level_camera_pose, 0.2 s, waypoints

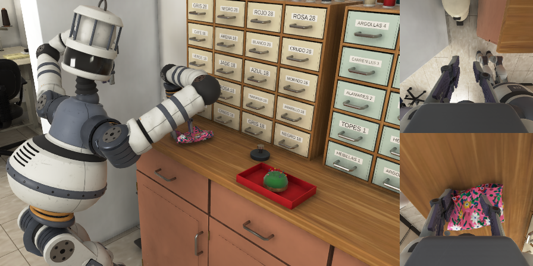R -66 577 1343, 15 99 8, 89 -17 42, 58. L -372 431 1543, 0 100 0, 68 0 -73, 30. Camera 1462, 0 40 92, 100 0 0
R484644586515599508589483542058 L407608636500600500568500427030

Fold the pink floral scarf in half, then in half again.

R484645586516598508589483542058
